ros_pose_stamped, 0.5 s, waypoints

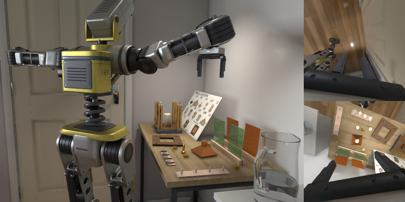R 268 -442 1183, 0 0 -100, 44 90 0, 110. L 297 455 1070, 0 0 -100, 99 13 0, 39. Base. Camera -778 -575 1199, 92 37 -14, 38 -92 2
right_pose: {position: {x: 0.2680, y: -0.4418, z: 1.1825}, orientation: {x: 0.227, y: 0.974, z: 0.000, w: 0.000}}
right_gripper: {position: 0.1100}
left_pose: {position: {x: 0.2968, y: 0.4552, z: 1.0700}, orientation: {x: 0.658, y: 0.753, z: 0.000, w: 0.002}}
left_gripper: {position: 0.0387}
base: {forward: 0.0000, left: 0.0000, turn_left: 0.000}

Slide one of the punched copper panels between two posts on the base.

right_pose: {position: {x: 0.2686, y: -0.4416, z: 1.1826}, orientation: {x: 0.228, y: 0.974, z: -0.003, w: 0.001}}
left_pose: {position: {x: 0.2972, y: 0.4547, z: 1.0700}, orientation: {x: 0.658, y: 0.753, z: 0.001, w: 0.001}}
base: {forward: 0.0119, left: 0.0000, turn_left: 0.002}
